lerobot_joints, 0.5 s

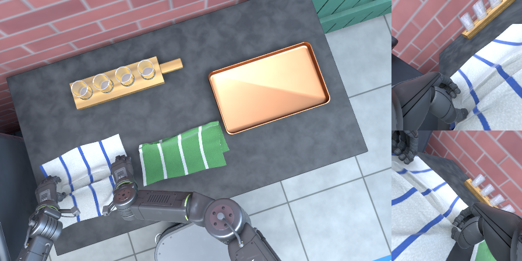R joints 58 -2 -101 55 -156 55 -93, 557 73 11, 1 0 -100, 100 3 1, 3, tips 14 39 98, 18 50 103, 3 60 103, -11 61 102, -23 63 92. L joints 56 44 -94 72 30 -32 68, 589 280 13, 2 0 -100, -100 -3 -2, 32, tips 12 -17 104, 18 -62 106, 3 -61 105, -10 -60 102, -23 -62 92. Torso joints 829. Base. Camera 493 -160 1125, 8 -3 -100, -41 -91 0
{"right_j1.pos": 57.6, "right_j2.pos": -2.2, "right_j3.pos": -101.1, "right_j4.pos": 55.5, "right_j5.pos": -156.0, "right_j6.pos": 54.9, "right_j7.pos": -93.3, "right_grip.pos": 4, "right_thumb_x.pos": 14.3, "right_thumb_y.pos": 39.1, "right_thumb_z.pos": 98.0, "right_index_x.pos": 17.8, "right_index_y.pos": 49.5, "right_index_z.pos": 102.7, "right_middle_x.pos": 3.1, "right_middle_y.pos": 59.7, "right_middle_z.pos": 103.3, "right_ring_x.pos": -10.7, "right_ring_y.pos": 61.1, "right_ring_z.pos": 102.4, "right_little_x.pos": -23.2, "right_little_y.pos": 62.6, "right_little_z.pos": 92.2, "left_j1.pos": 56.4, "left_j2.pos": 43.9, "left_j3.pos": -93.9, "left_j4.pos": 72.4, "left_j5.pos": 29.9, "left_j6.pos": -32.0, "left_j7.pos": 67.9, "left_grip.pos": 40, "left_thumb_x.pos": 12.3, "left_thumb_y.pos": -16.7, "left_thumb_z.pos": 104.4, "left_index_x.pos": 17.6, "left_index_y.pos": -62.3, "left_index_z.pos": 105.9, "left_middle_x.pos": 3.2, "left_middle_y.pos": -60.6, "left_middle_z.pos": 105.5, "left_ring_x.pos": -10.4, "left_ring_y.pos": -59.8, "left_ring_z.pos": 102.0, "left_little_x.pos": -23.3, "left_little_y.pos": -61.9, "left_little_z.pos": 91.8, "t1.pos": 829.4, "forward.pos": 0.0, "left.pos": 0.0, "turn_left.pos": 0.0}

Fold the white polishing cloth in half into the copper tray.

{"right_j1.pos": 57.4, "right_j2.pos": -2.4, "right_j3.pos": -101.2, "right_j4.pos": 54.9, "right_j5.pos": -156.1, "right_j6.pos": 54.5, "right_j7.pos": -93.3, "right_grip.pos": 0, "right_thumb_x.pos": 14.3, "right_thumb_y.pos": 39.8, "right_thumb_z.pos": 98.5, "right_index_x.pos": 17.0, "right_index_y.pos": 40.7, "right_index_z.pos": 101.6, "right_middle_x.pos": 3.7, "right_middle_y.pos": 50.3, "right_middle_z.pos": 103.7, "right_ring_x.pos": -10.7, "right_ring_y.pos": 47.4, "right_ring_z.pos": 102.4, "right_little_x.pos": -23.4, "right_little_y.pos": 48.3, "right_little_z.pos": 92.2, "left_j1.pos": 56.0, "left_j2.pos": 43.8, "left_j3.pos": -93.9, "left_j4.pos": 72.0, "left_j5.pos": 29.5, "left_j6.pos": -31.7, "left_j7.pos": 68.2, "left_grip.pos": 27, "left_thumb_x.pos": 12.3, "left_thumb_y.pos": -20.6, "left_thumb_z.pos": 105.1, "left_index_x.pos": 17.5, "left_index_y.pos": -53.2, "left_index_z.pos": 105.7, "left_middle_x.pos": 3.3, "left_middle_y.pos": -54.9, "left_middle_z.pos": 105.3, "left_ring_x.pos": -10.4, "left_ring_y.pos": -54.8, "left_ring_z.pos": 102.0, "left_little_x.pos": -23.3, "left_little_y.pos": -56.9, "left_little_z.pos": 91.8, "t1.pos": 829.3, "forward.pos": -0.2, "left.pos": 0.0, "turn_left.pos": 0.0}
